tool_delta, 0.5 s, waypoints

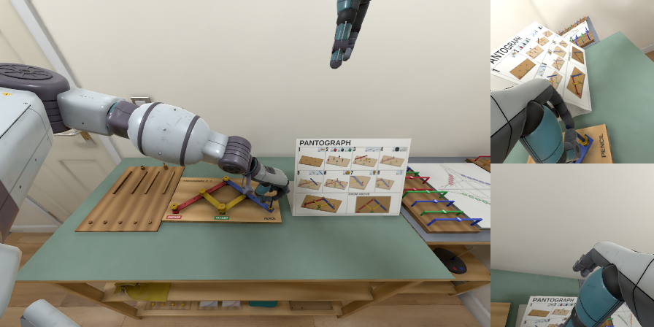R 208 43 434, 0 100 0, 45 0 89, 119, tips 21 -14 152, 30 130 154, 6 130 155. L 98 483 382, 4 100 2, -95 5 -32, 0, tips 25 -45 133, 28 -68 135, 9 -56 78. Base. Camera 572, 0 63 77, 100 0 0

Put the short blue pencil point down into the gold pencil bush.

R499500501500500500500t500500500i500500500m500500500 L501501501500500499500t500499500i500502499m500500500 B500500500
